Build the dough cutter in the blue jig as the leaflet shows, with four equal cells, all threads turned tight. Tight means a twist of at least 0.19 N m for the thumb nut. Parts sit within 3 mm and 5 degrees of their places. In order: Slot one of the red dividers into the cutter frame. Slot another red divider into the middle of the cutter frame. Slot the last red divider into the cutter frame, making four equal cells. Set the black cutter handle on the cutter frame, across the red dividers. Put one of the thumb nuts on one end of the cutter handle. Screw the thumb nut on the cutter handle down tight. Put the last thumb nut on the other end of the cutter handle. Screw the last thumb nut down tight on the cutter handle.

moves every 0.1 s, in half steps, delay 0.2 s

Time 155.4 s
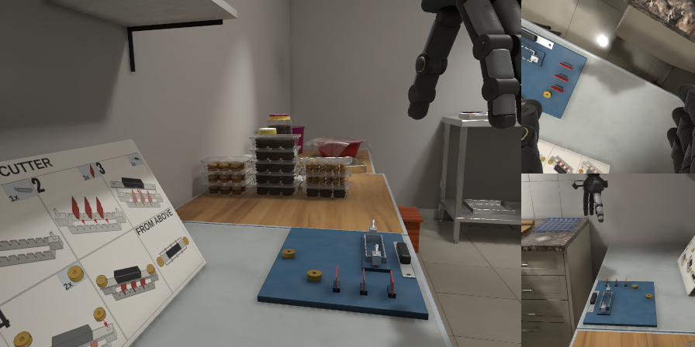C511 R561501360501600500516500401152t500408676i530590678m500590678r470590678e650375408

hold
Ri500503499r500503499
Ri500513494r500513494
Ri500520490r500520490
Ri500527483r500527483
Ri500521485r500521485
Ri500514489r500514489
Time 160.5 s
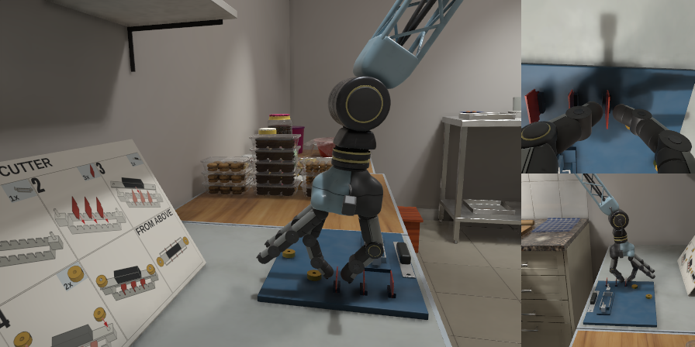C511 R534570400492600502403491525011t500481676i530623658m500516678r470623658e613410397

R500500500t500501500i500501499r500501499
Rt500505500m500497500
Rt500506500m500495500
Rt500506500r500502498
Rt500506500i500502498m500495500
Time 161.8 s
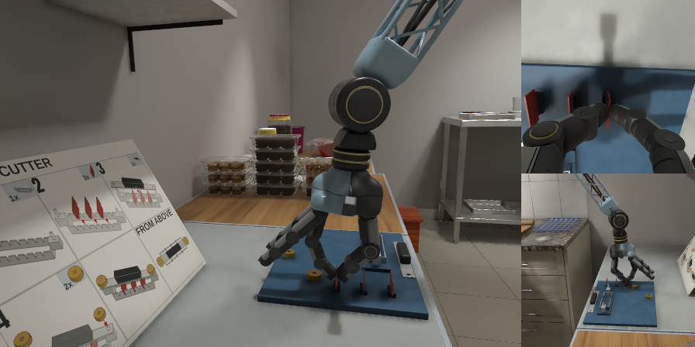C511 R534570400491600502404491525000t500489676i530619662m500509677r470619662e613410397

R511464517500516500500i500493504
R523470537500538500500i500492505r500497502
R537482556498558499500i500493504r500497502
R547492570498572499500i500494503
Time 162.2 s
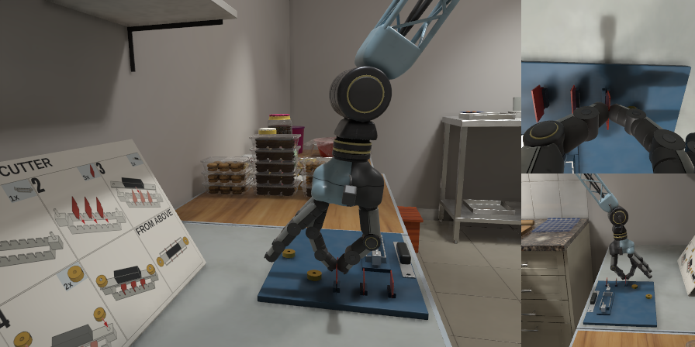C511 R535565402491600503405491529000t500490675i530609669m500509677r470609669e615407397

R552498580500582500500
R553500583500584500500i500496502
R554502581500582500500i500495502
R553502583501582498500
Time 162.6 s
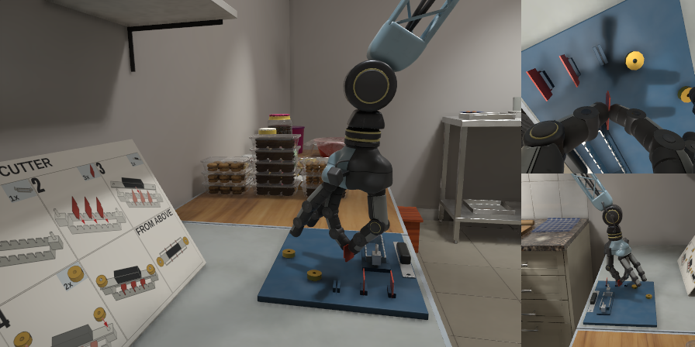C511 R546563418494600506437491577000t500490675i530600674m500509677r470607671e619402395

R552500580501582498500
R549500578501580498500
R542500566500566500500
R533500548500548500500
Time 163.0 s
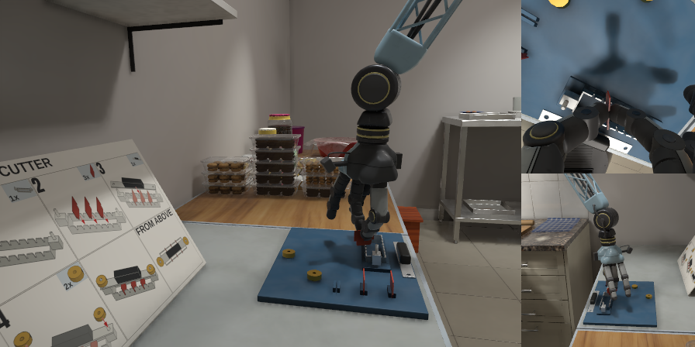C511 R557563435499600508494492599000t500490675i530596676m500509677r470607671e619402395

R518500527501528498500
R507500512
hold
hold
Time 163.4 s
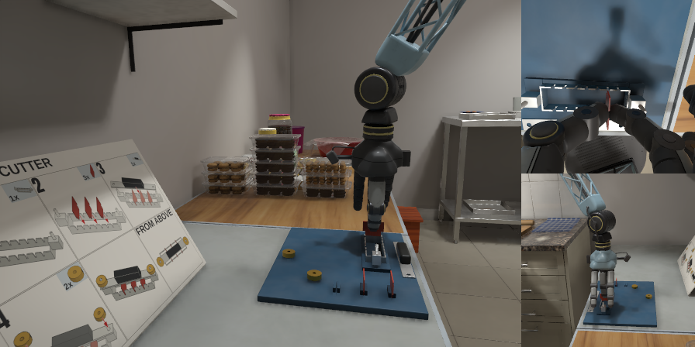C511 R563563444502600508525492596000t500490675i530595676m500509677r470607671e619403395

hold
R499508497
R502516497e492512494
R501522498
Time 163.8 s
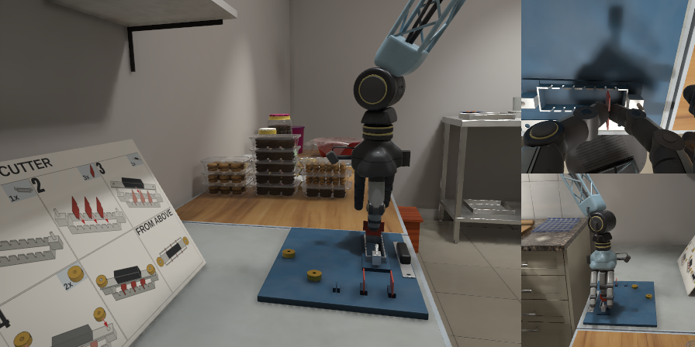C511 R563563444502600508525491597000t500490675i530595676m500509677r470607671e619403395

R501522498
R500520500
R500518500
R500512500
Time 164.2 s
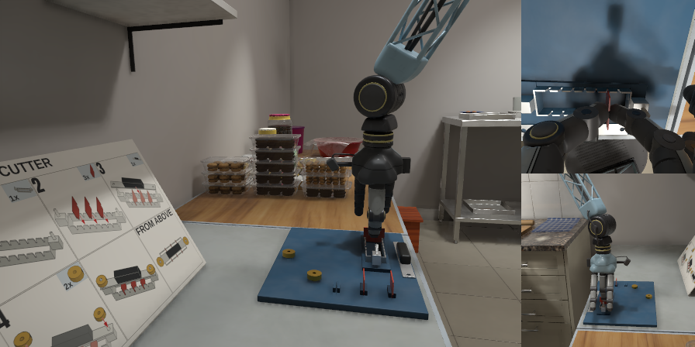C511 R563567444503600508524491597000t500490675i530595676m500509677r470607671e617406395

hold
hold
hold
Rt500504498m500493497
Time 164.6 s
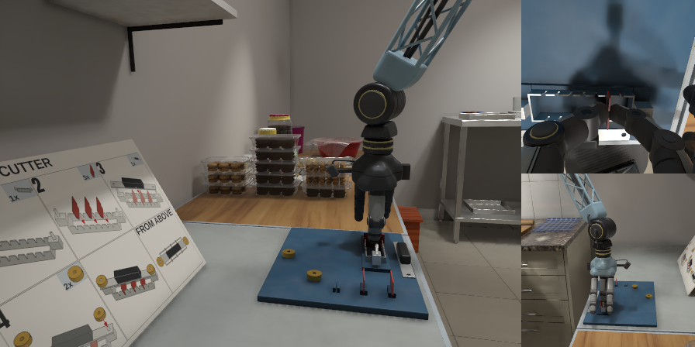C511 R563569444502600509524491597000t500490675i530595676m500509677r470607671e615407395

Rt500499500m500499500
Rm500501500
hold
Rt500499500m500501500
hold
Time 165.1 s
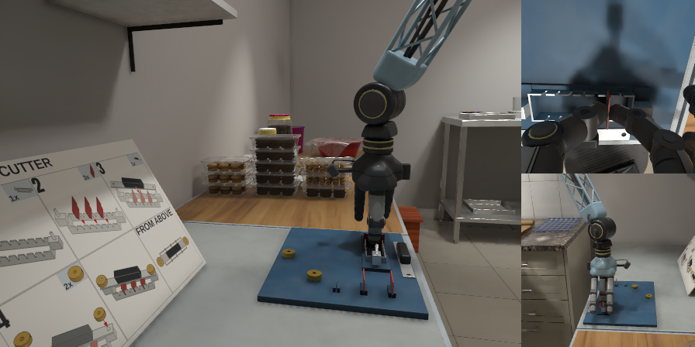C511 R563569444502600508524491597000t500488676i530595676m500511678r470607671e615407395

Rt500497500m500503500
hold
Ri500507497m500502500r500504497
Rt500498500i500516491r500510493
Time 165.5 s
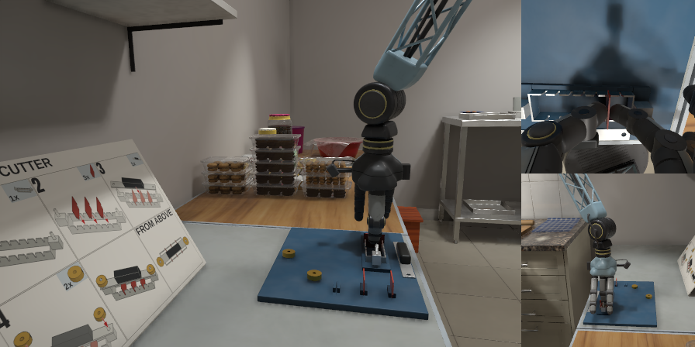C511 R563569444502600508524491597002t500487676i530595676m500512678r470607671e615407395

R500488500i500517490r500510493
R498470499500498500500i500516489r500510492
R492454480500480500500i500513490r500507494
R480450446500452500500i500510492
